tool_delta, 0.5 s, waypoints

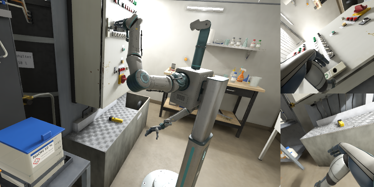R 204 830 1136, -32 58 -75, -90 7 43, 93, tips 15 -10 122, 21 103 119, 4 105 123, -13 105 119, -28 102 98. L -186 -53 1021, -95 9 31, -31 0 -95, 50, tips 15 -15 122, 21 -80 123, 4 -80 123, -12 -81 120, -28 -82 106. Camera 1352, 4 34 94, 99 -12 0

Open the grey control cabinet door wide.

R501500499t500500500 L499500506500500500495t500496500i500502500m500503500r500503500l500503501
